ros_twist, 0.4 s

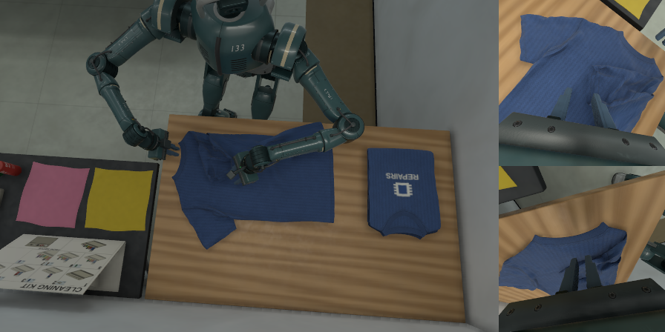R 459 -90 866, -13 43 -89, -95 -30 0, 14. L 474 176 901, 28 -35 -89, -76 -65 2, 38. Base. Camera 646 311 2018, -20 -9 -98, -36 93 -1

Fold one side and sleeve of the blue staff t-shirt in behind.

right_twist: {linear: {x: 0.091, y: 0.032, z: -0.003}, angular: {x: -0.05, y: -0.01, z: -0.01}}
right_gripper: {position: 0.014}
left_twist: {linear: {x: 0.195, y: -0.001, z: -0.004}, angular: {x: -0.06, y: -0.14, z: 0.38}}
left_gripper: {position: 0.038}
cmd_vel: {linear: {x: 0.000, y: 0.000}, angular: {z: 0.000}}
